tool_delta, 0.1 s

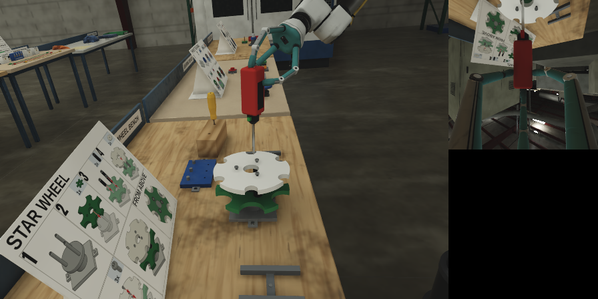R 55 172 695, -60 37 -71, 55 -45 -70, 44, tips 0 -29 201, 25 14 198, -23 14 197. Base. Camera 515, -4 45 89, 100 9 0

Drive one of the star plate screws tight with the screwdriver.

R505500498500500500485t500512498i485492496m513492496 B500500500
